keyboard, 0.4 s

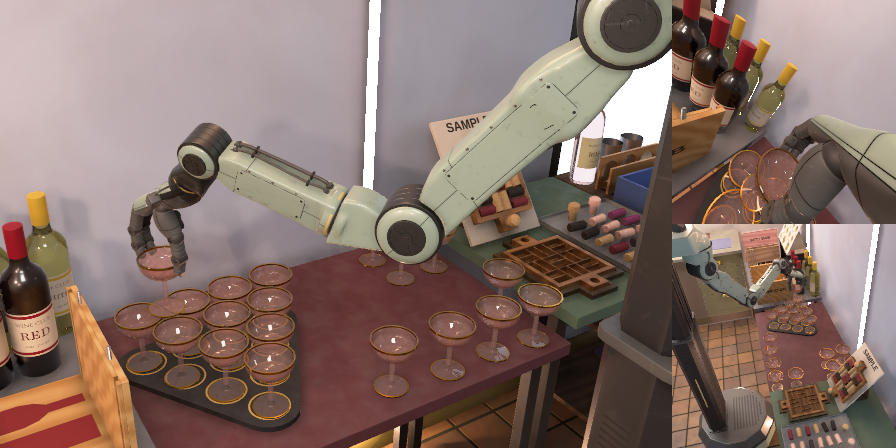R -300 654 1162, 0 100 0, -74 0 68, 78, tips 19 7 149, 31 104 150, 8 104 150, -13 51 68. Base. Camera 1638, 1 45 89, 100 -2 0

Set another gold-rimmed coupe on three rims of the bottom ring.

> f13 x15 thumb 0 -2 0 index 0 1 0 middle 0 1 -1
